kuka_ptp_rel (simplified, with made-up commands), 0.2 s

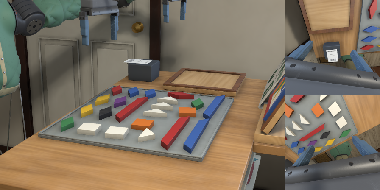R joints 106 25 -87 97 -74 97 -107, 740 27 286, 0 0 -100, 0 -100 0, 110. L joints 147 84 -127 109 101 -107 24, 593 619 278, 0 0 -100, 0 -100 0, 110. Torso joints 530. Camera 1659 -901 508, -60 74 -29, 77 63 0

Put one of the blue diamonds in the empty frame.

R: PTP_REL {A1 -0.02, A2 -0.04, A3 -0.04, A4 -0.06, A5 0.01, A6 0.04, A7 -0.03}
L: PTP_REL {A1 -0.02, A2 -0.04, A3 -0.02, A4 -0.08, A5 0.06, A6 0.01, A7 -0.03}
